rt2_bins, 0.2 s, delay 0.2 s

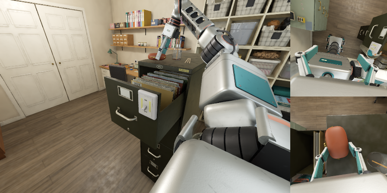R 501 -740 365, 37 4 -93, 19 -98 3, 76. L 342 -27 513, 0 0 -100, 0 -100 0, 144. Camera 98 -72 470, 55 -69 -46, -78 -62 0

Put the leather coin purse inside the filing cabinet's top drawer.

0 123 166 129 123 141 141 138 128 128 128 128 128 128 0
